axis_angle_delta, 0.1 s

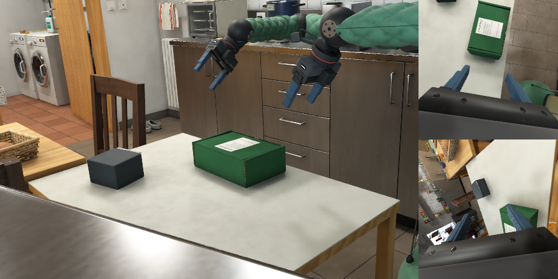R 729 -577 243, 78 8 -62, -61 -6 -79, 80. L 725 -136 238, 12 -50 -86, -99 -10 -9, 80. Camera 1503 698 529, -49 -81 -32, -84 54 -8

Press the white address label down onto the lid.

done
